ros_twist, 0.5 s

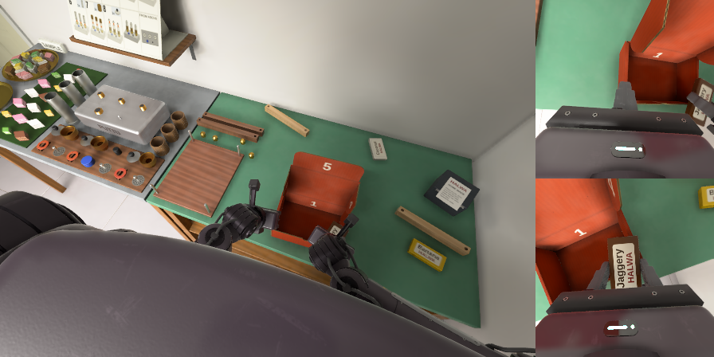R 385 -81 118, 49 -14 -86, -27 -96 0, 55. L 394 122 130, 54 -16 -83, 3 -98 22, 0. Base. Camera 116 24 840, 47 18 -86, 36 -93 0

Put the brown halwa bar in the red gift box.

right_twist: {linear: {x: 0.106, y: 0.141, z: 0.008}, angular: {x: 0.00, y: 0.01, z: 0.62}}
right_gripper: {position: 0.052}
left_twist: {linear: {x: 0.000, y: 0.001, z: 0.000}, angular: {x: 0.00, y: 0.00, z: 0.00}}
left_gripper: {position: 0.000}
cmd_vel: {linear: {x: 0.000, y: 0.000}, angular: {z: 0.000}}
